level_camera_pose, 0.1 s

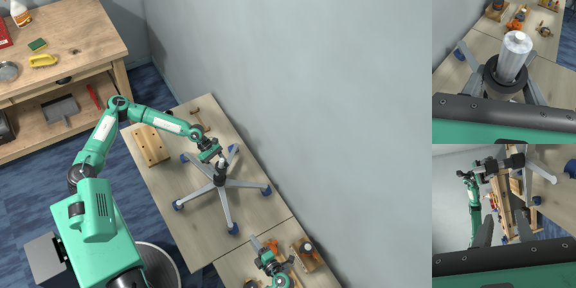R 208 1500 408, -48 26 84, 12 97 -23, 36. L 85 1553 761, 58 56 -59, -71 0 -71, 58. Base. Camera 1781, 3 87 50, 100 -4 0
R552875352452526584512597477036 L521888440558556441429500429058 B500500500

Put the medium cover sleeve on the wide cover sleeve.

L521898440558556441429500429053
